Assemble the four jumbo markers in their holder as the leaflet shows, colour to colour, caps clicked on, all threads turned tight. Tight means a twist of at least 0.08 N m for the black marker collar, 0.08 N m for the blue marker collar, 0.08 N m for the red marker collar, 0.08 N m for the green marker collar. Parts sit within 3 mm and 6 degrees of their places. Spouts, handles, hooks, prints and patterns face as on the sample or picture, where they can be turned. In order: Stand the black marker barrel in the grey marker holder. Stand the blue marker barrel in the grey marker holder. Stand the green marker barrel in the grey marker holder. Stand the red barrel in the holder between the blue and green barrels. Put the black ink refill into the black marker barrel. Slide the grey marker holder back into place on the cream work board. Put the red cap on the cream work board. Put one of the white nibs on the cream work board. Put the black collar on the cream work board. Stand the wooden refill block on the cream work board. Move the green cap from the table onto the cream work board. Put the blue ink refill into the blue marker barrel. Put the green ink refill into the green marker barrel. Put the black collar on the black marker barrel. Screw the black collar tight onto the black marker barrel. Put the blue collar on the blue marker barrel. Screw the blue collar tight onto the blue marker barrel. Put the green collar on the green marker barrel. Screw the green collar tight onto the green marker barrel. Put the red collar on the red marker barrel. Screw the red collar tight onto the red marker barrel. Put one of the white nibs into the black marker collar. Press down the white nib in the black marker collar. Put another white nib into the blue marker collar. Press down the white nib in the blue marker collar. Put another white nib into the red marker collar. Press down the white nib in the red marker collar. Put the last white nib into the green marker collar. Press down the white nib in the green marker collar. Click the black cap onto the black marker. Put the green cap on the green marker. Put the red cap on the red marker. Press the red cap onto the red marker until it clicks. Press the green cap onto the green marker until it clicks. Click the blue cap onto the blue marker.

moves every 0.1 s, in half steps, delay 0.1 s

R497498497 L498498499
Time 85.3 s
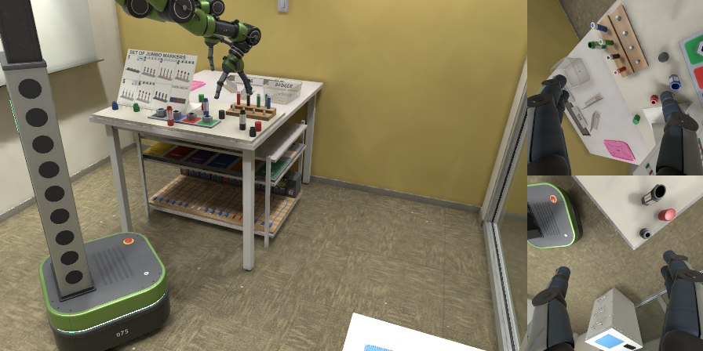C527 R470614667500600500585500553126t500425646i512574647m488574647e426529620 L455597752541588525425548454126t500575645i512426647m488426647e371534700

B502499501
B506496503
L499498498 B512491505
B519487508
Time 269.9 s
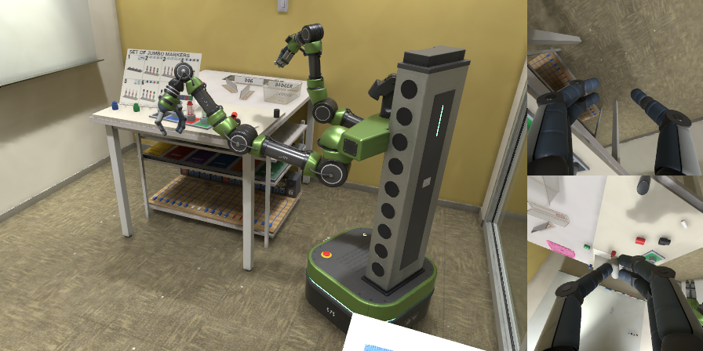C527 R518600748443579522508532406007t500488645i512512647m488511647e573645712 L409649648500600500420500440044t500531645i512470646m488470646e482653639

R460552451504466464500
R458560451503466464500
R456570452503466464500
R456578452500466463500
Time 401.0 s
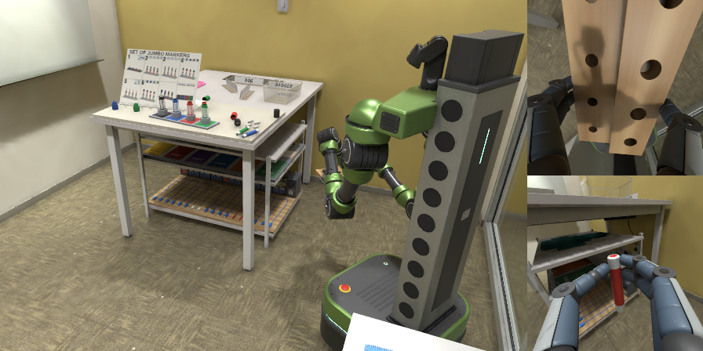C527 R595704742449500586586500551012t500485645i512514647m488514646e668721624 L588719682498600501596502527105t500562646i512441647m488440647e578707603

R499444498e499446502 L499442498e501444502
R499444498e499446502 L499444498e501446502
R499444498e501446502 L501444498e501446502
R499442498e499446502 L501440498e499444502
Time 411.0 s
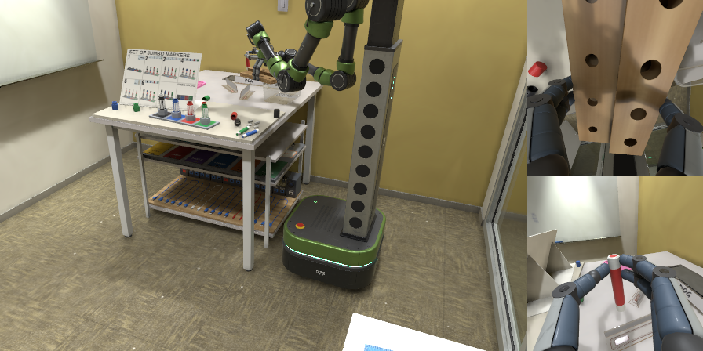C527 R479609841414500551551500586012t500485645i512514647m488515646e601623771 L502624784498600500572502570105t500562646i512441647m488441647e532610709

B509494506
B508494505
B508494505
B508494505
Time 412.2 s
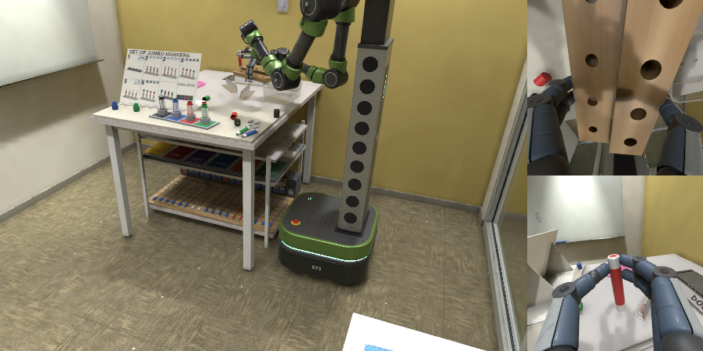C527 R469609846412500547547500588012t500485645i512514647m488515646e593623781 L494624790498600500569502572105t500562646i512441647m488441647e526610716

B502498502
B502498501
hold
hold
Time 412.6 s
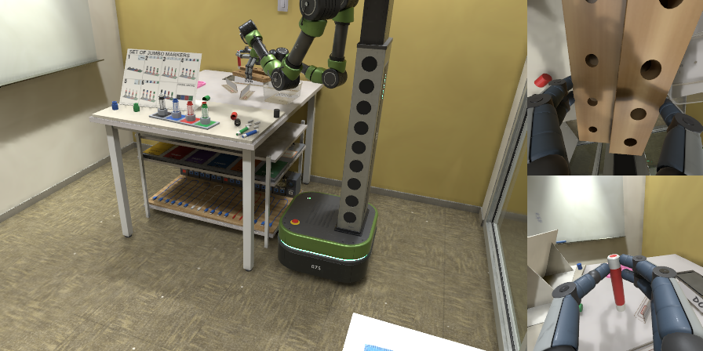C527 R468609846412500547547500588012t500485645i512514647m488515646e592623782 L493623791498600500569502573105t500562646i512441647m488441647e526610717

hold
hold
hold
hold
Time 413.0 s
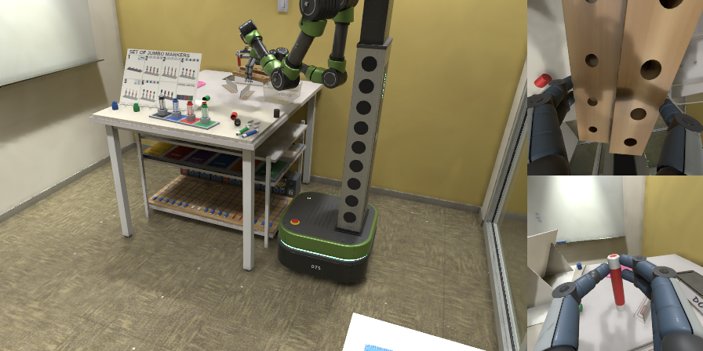C527 R468609846412500547547500588012t500485645i512514647m488515646e592623782 L493623791498600500569502573105t500562646i512441647m488441647e526610717

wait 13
L499496480500494500500
L495498458500488500500
L489506430501480502500
L485514409501474502500
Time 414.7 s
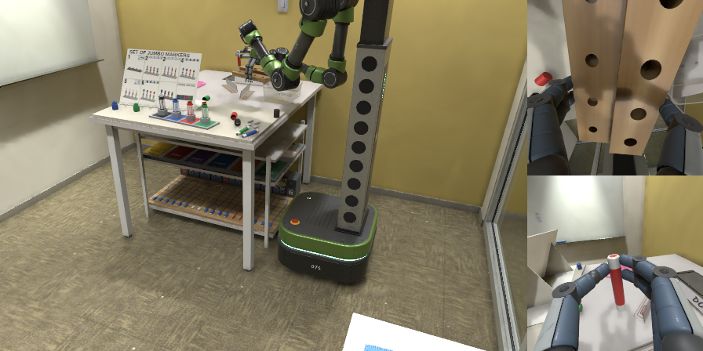C527 R468609846412500547547500588012t500485645i512514647m488515646e592623782 L493624789498600499567502574105t500562646i512441647m488441647e526611716

L483532393501468502500
L483550384501464502500
L482574391499462502500
L486594402499464502500
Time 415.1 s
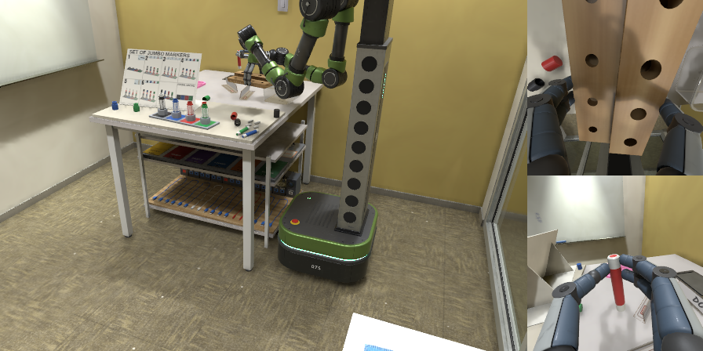C527 R468609846412500547547500588012t500485645i512514647m488515646e592623782 L489628773497600499554502584105t500562646i512441647m488441647e531617704

L489610424499472502500
L493618444500482500500
L496612464
L499598480
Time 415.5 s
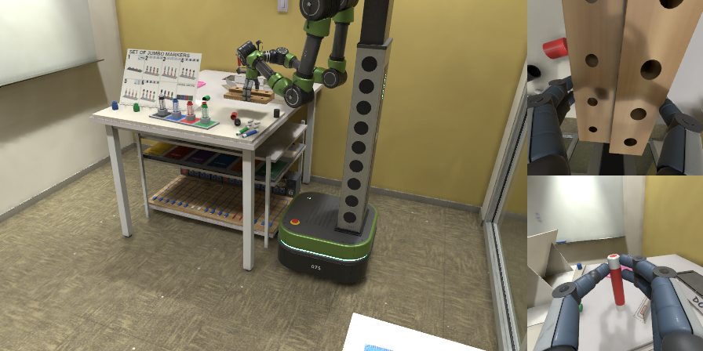C527 R468609846412500547547500588012t500485645i512514647m488515646e592623782 L487646759497600498538503592105t500562646i512441647m488441647e541622690

L502576491
L501554496501500502500
L501530498
hold
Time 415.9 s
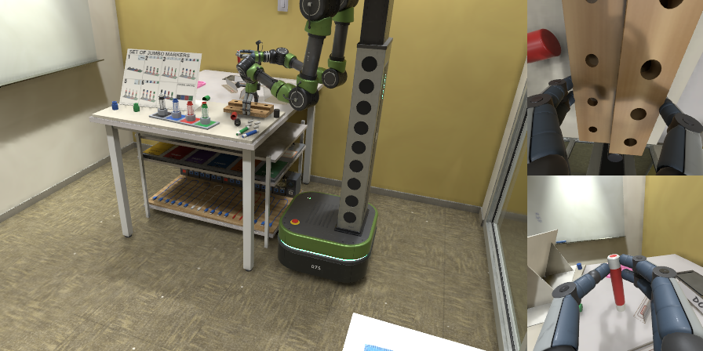C527 R468609846412500547547500588012t500485645i512514647m488515646e592623782 L486660757498600498537503593105t500562646i512441647m488441647e545623686

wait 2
L502500499t500475502i500528500m500531500
Lt500492501i500510501m500510501
L502498499t500501500i500499500m500499500
Lt500502500i500498500m500498500
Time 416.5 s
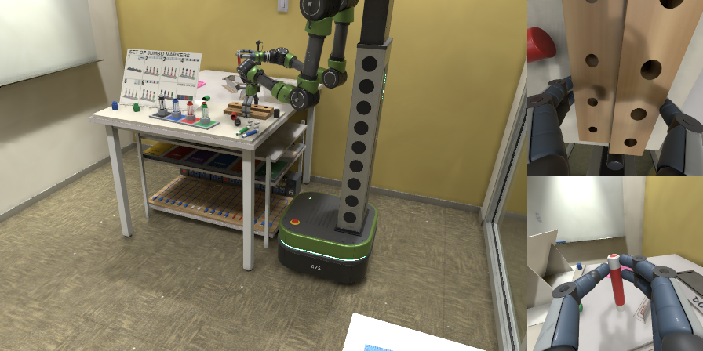C527 R468609846412500547547500588012t500485645i512514647m488515646e592623782 L486662757497600498537503593105t500563646i512441647m488440647e545623686

Lt500502501i500497500m500497500
L501496498t500503501i500496500m500496500
L501480498t500509500i500489500m500489500
R501498496 L501462498t500510499i500489500m500489500
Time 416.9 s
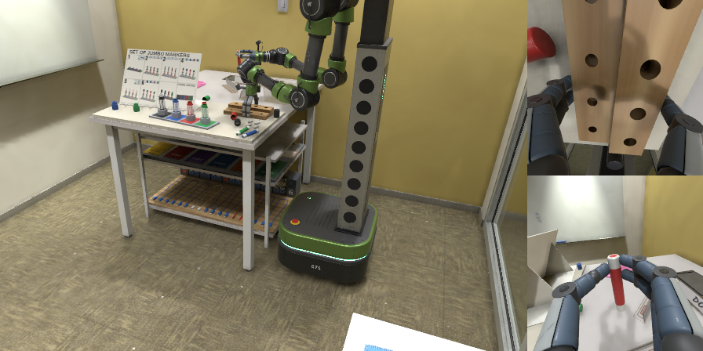C527 R468609846412500547547500588012t500485645i512514647m488515646e592623782 L486662757497600498537503593113t500567646i512437647m488437647e545623686

R494498479500496500500 L500440500
R486498456500492500500 L499426496500498500500t500502500m500498500
R474498426501486502500 L496410487500488500500
R463498402501482502500 L489400468500476500500
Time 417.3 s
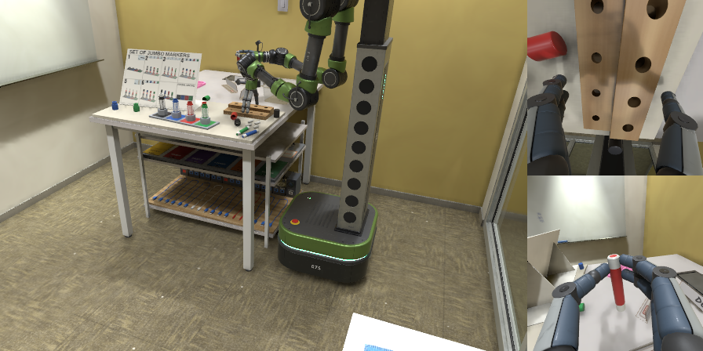C527 R467609844411500546546500589012t500485645i512514647m488515646e592623782 L486654757497600498537503593126t500576645i512426647m488426647e544623687

R456496384501478502500 L479404437499466498500t500499500
R453496374498478501500 L467418410499460498500
R452496370498476501500 L460438386499458498500
R449498369499476502500 L455454375500458500500
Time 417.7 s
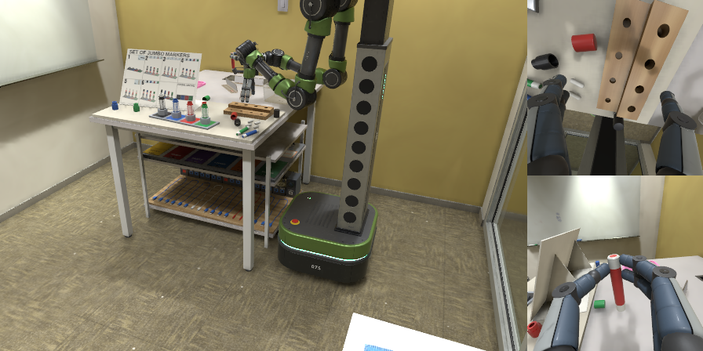C527 R459609826407499536536500593012t500485645i512514647m488515646e592623782 L483639749498600498521502598126t500575646i512426647m488426647e542622687

R449498369501476502500 L454466370500460500500
R449498369501476502500 L453476368500462500500
R450498371500476500500 L453482366500464500500
R452498370498476501500 L451488366500466500500
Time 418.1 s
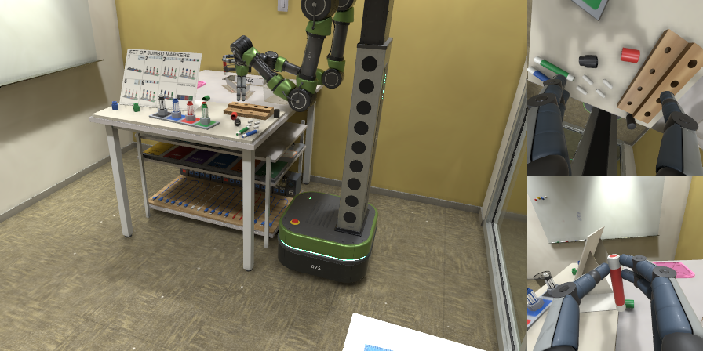C527 R450608805403498524524501597012t500485645i512514647m488515646e590623782 L475632728499600499498501600126t500575646i512426647m488426647e543623683

R450500371498476501500 L450490364500466500500
R450500371499476502500 L450494364500466500500
R450500371499476502500 L450496364500466500500
R452502370499476502500 L451498366498468501500
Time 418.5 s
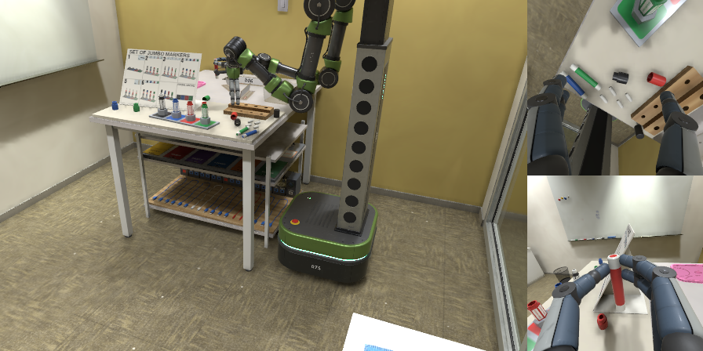C527 R441609784401498511511501599012t500485645i512514647m488515646e583623783 L466630707499600500478500598126t500575646i512426647m488426647e541623680

R452502372498474501500 L451498366498468501500
R450504373500474500500 L451498366498468501500
R450506373500472500500 L453500366500468500500
R450508373498472501500 L453500366500470500500
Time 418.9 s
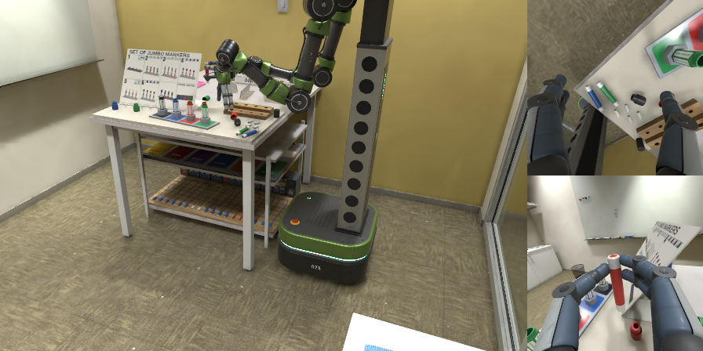C527 R432609762400497497497502600012t500485645i512514647m488515646e574621781 L457630685500600500461500592126t500575646i512426647m488426647e536622676

R450512373498470501500 L454502372500470500500
R451516375498468501500 L456500379498472501500
R453522382499466502500 L464500398498474501500
R459528395499466502500 L472500421498480501500
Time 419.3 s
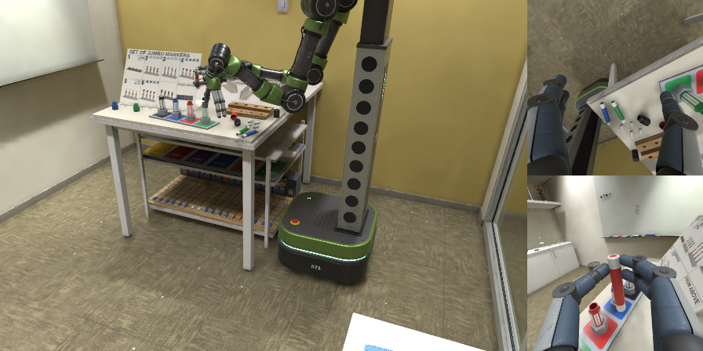C527 R423611741402497481481503598012t500485645i512514647m488515646e561618778 L449631663500600500446500584126t500575646i512426647m488426647e529620670

R471534425498470501500 L485498452
R483532455498476501500 L494498477
R495522481
R501510496500492500500 L502498499501498502500
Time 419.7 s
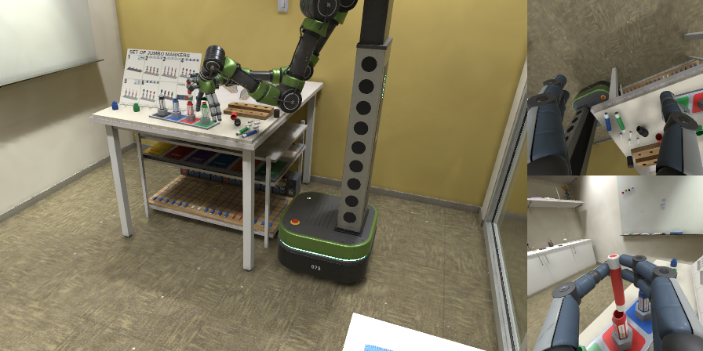C527 R417617726407496464464504593012t500485645i512514647m488515646e548612775 L445631653500600500439500579126t500575646i512426647m488426647e525618667

hold
R502500501
L502498501
hold
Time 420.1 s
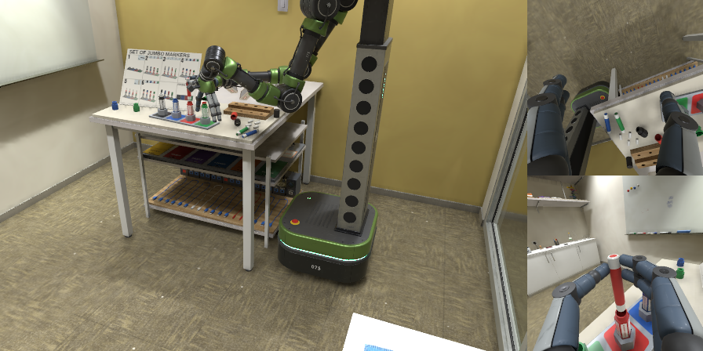C527 R417618725408496461461504592012t500485645i512514647m488515646e547611775 L445631653500600500438499578126t500575646i512426647m488426647e525618667

hold
hold
R505498503 L505496505
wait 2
R504498501
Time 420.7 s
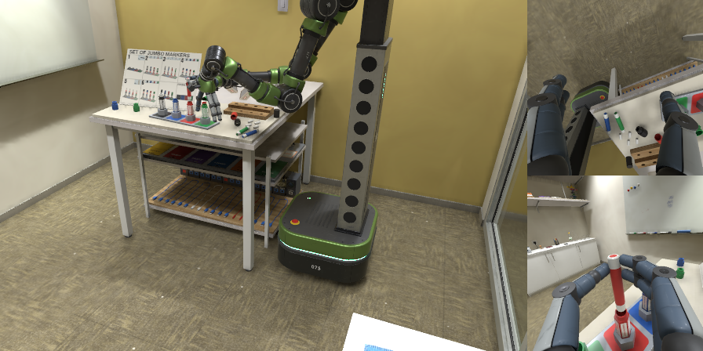C527 R417619725408496461461503592012t500485645i512514647m488515646e547611775 L445631653500600500438499578126t500575646i512426647m488426647e526618667

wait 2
R502506501499500502500
R502512501497500503500
R502518501
R502520499497500503500
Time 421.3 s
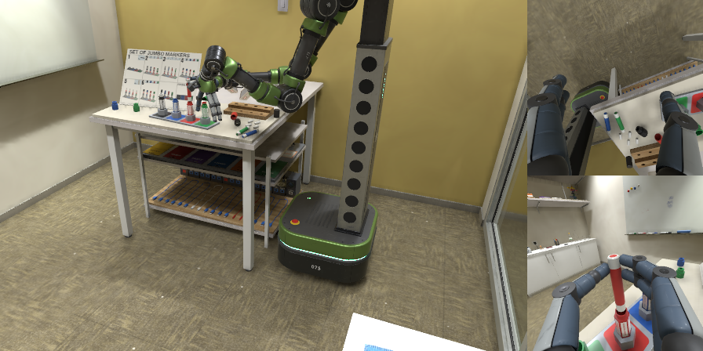C527 R417620725408495461461504592012t500485645i512514647m488515646e547611775 L445631653500600500438499578126t500575646i512426647m488426647e526618667

R502532499
R502544499
R502562501
R504572501
